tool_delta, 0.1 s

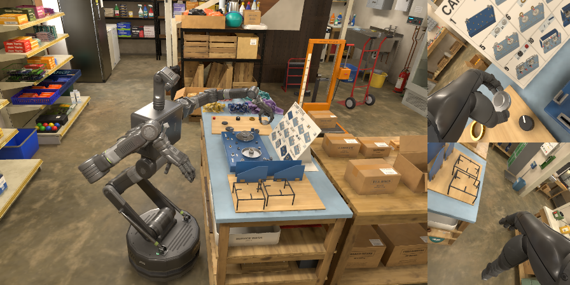R -118 719 1005, 0 100 0, 97 0 -26, 96, tips 15 -12 123, 21 106 124, 4 106 125, -13 107 122, -28 104 102. L 385 864 1857, 1 100 0, -98 0 20, 39, tips 15 -19 124, 24 -73 125, 7 -73 125, -10 -40 59, -21 -39 53. Base. Camera 962, 2 49 87, 100 -3 0

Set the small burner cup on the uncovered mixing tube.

R500500500 L566510494500501505485t501483497i499509498m500509497r500499498l500499499 B500500500
